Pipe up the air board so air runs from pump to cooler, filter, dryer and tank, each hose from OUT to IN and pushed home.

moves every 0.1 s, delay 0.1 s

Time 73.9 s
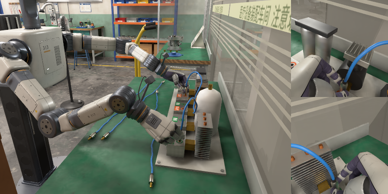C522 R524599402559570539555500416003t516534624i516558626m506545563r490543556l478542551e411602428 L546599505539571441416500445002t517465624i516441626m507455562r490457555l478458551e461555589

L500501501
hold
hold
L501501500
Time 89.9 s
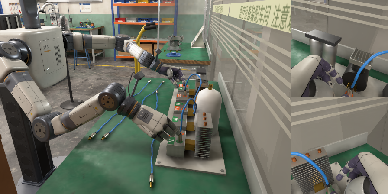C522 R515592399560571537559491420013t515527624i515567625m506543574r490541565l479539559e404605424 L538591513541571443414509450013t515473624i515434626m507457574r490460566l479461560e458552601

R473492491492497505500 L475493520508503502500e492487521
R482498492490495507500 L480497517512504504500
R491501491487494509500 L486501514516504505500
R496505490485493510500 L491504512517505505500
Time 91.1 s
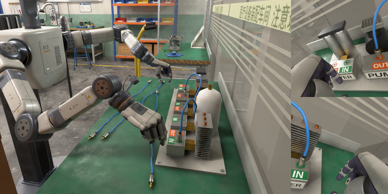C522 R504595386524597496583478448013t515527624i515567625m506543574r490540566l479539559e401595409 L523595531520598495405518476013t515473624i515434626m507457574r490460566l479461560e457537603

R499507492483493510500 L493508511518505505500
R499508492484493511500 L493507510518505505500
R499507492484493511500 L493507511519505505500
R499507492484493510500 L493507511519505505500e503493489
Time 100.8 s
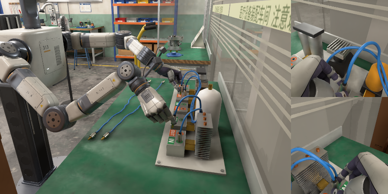C522 R519591412564576509516499401003t515534624i516559625m507545563r490543556l478542550e413600430 L536592488539576449421500439002t516465624i516441626m507455562r490457555l478458551e464546573

R498512508503504493500e490512503 L497512494494502495500
R499506504501503496500e494506499 L498506497496501497500
hold
L500500500
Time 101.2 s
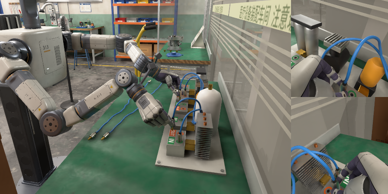C522 R519594414570571508511500401003t515534624i516559625m507545563r490543556l478542550e411603431 L535595486542571443419500441002t516465624i516441626m507455562r490457555l478458551e463550575

R500500500
hold
R501501500 L500500499
R504502500 L502501496
R508503501 L505502493
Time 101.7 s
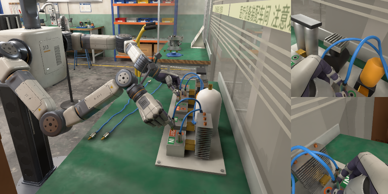C522 R519594414570571508511500401003t515534624i516559625m507545563r490543556l478542550e411603431 L536595486542571443419500441002t516465624i516441626m507455562r490457555l478458551e463550574

R514505501i502487496e506492497 L508503489
R517506501e507488493 L510504486
R515506499e506489494 L509505487
R510507500 L507506491
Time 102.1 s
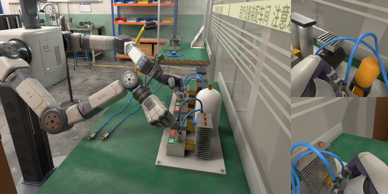C522 R525597415570571508511500401003t515534624i516559626m507545563r490543556l478542550e414600430 L539596481542571443419500441002t516465624i516441626m507455562r490457555l478458551e463551568

R505506500 L503506496
R502506501 L501506499
R500505500 L500505500
R500504500 L500503500
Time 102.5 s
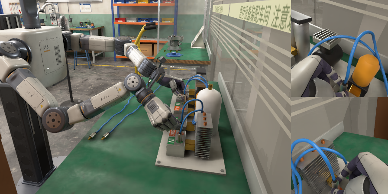C522 R526599415570571508511500401003t515534624i516559626m507545563r490543556l478542550e414599430 L540598480542571443419500441002t516465624i516441626m507455562r490457555l478458551e463552566

Rt502515495i502486495
R501503500500500500500t502518494i503483493
Rt503520492i504480491 L501501500
Rt503523491i504477490
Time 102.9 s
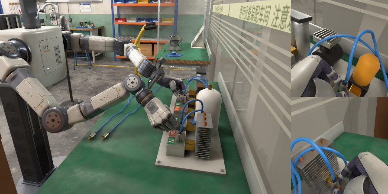C522 R526599415570571508511500401002t516535624i516558625m507545563r490543556l478542550e414600430 L540599480542571443419500441002t516465624i516441626m507455562r490457555l478458551e463553566

Rt503526489i504475488
Rt503528487i503472486
hold
Rt503527488 L502502499t500485495
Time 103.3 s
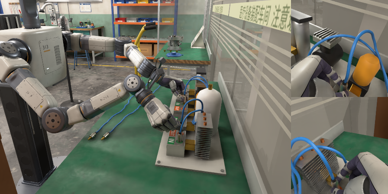C522 R526599415570571508511500401001t516535624i517558625m507545563r490543556l478542550e414600430 L540599480542571443419500441002t516465624i516441626m507455562r490457555l478458551e463553566

hold
hold
Lt499482494i503519493
Lt500479492i504522491
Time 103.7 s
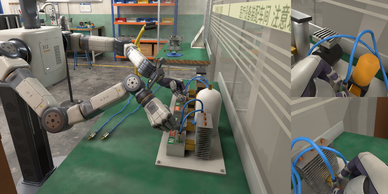C522 R526599415570571508511500401001t516535624i516558625m507545563r490543556l478542550e414600430 L540599480542571443419500441002t516465624i516441626m507455562r490457555l478458551e463553566

Lt500476491i504525490
Rt504531485i506469484 L501502500501500500500t502469486i506532484
R501503501499500500500t504532484i506468483 L501503499501500499500t502465483i505535480
R502504501498500500500 L501504499502500498500
